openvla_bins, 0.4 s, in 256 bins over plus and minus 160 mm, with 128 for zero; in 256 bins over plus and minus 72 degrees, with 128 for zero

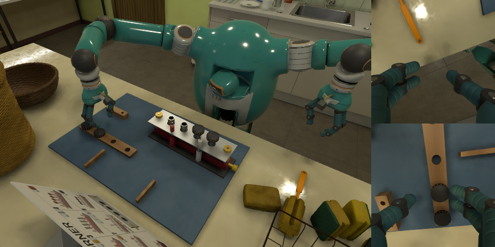R -310 -18 862, -1 74 68, -60 54 -60, 49, tips 0 -34 145, 12 33 146, -12 33 147. L 425 7 741, -2 73 68, -53 -59 61, 37, tips 0 28 146, 12 -27 147, -12 -26 146. Base. Camera 683, 2 -74 -67

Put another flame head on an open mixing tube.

110 141 144 128 128 128 101 128 128 128 128 128 128 128 128 128 128 128 128 128 128 128 75 128 128 128 128 128 128 128 128 128 128 128 128
